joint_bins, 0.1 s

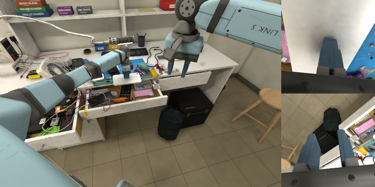R joints 96 1 -83 88 -84 98 -102, 500 125 328, 0 0 -100, -17 98 0, 32. L joints 52 40 -44 60 57 -91 -39, 716 509 28, 0 0 -100, 73 68 0, 0. Torso joints 240. Camera 138 43 555, 62 38 -69, 52 -86 0

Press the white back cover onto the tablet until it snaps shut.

128 128 128 127 128 128 128 86 128 127 128 126 128 129 127 0 128
